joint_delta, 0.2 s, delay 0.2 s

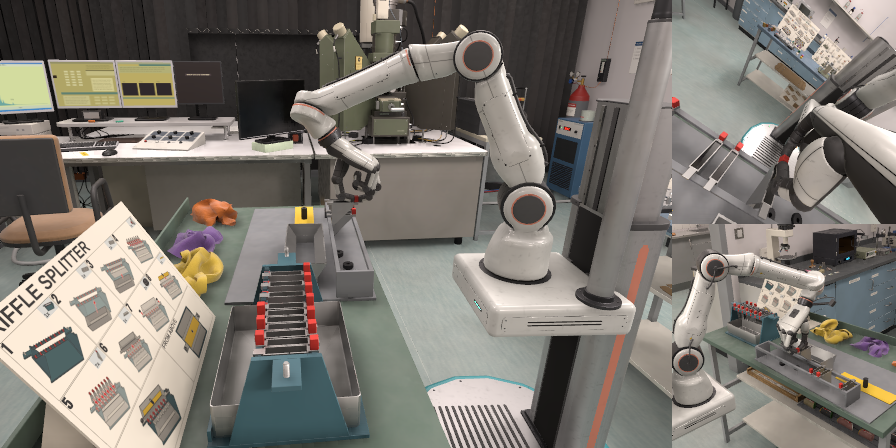R joints 17 18 95 -56 126 116, 446 -189 141, 1 1 -100, -100 -6 -1, 0, tips 25 51 154, 26 79 156, 10 64 90, -14 60 80, -31 60 72. Torso joints 436. Base. Camera 555 970 509, -4 -94 -35, -100 4 1

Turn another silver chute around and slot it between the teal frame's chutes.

R421453474384593361500t501508496i502492496m500500500r500501500l501500500 B500500500
